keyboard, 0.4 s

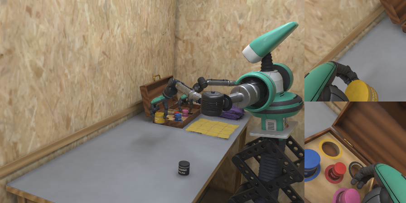R 239 616 2057, 1 100 1, -93 0 36, 50, tips 15 14 125, 24 79 126, 6 79 125, -10 40 66, -22 39 59. L 51 538 1668, 0 100 0, 84 0 -55, 49, tips 16 -12 124, 24 -76 125, 6 -75 125, -10 -43 56, -22 -42 51. Base. Camera 690, 1 26 96, 100 -2 0

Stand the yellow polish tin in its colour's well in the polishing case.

R> d16 r36 w8 q1 x1 L> d6 f3 w57 e4 x15
